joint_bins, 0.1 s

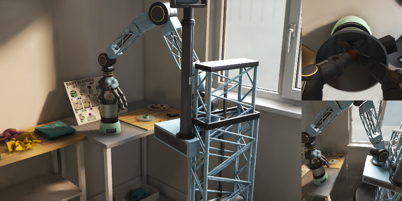R joints -33 23 -6 108 3 50 160, 599 291 178, 0 0 -100, -70 -72 0, 5, tips 0 -13 175, 30 95 176, 0 16 178, -30 95 176. Torso joints 441. Base. Camera -1301 1128 776, 83 -49 -27, -51 -86 0

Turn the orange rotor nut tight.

128 128 128 128 128 128 128 0 128 119 131 128 134 124 128 140 133 128 129 128 128 128 128 128
